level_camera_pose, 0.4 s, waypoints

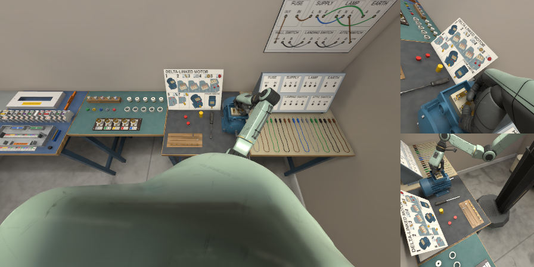R 246 719 558, 0 100 0, -45 0 89, 4, tips 22 39 129, 24 73 131, 8 52 89, -13 48 79. Base. Camera 914, 0 88 48, 100 0 0
R561680390500600500455500589004t500500500i500500500m500500500r500500500 B500500500

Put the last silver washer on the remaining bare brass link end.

R561675389500600500453500588006i500502500m500500501
